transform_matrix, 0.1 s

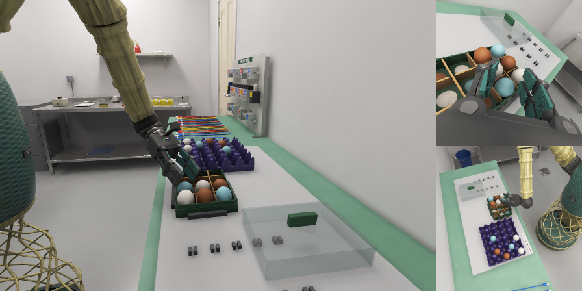R 646 -295 92, 35 -80 -49, -88 -45 11, 50. Base. Camera 521 -869 355, 35 89 -30, 93 -36 0
matrix: 0.312 -0.884 0.348 0.646 -0.399 -0.454 -0.797 -0.295 0.862 0.109 -0.494 0.092; gripper: 0.050
base: 0.000 0.000 0.000

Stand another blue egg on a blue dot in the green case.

matrix: 0.304 -0.889 0.342 0.645 -0.371 -0.441 -0.818 -0.294 0.878 0.121 -0.463 0.092
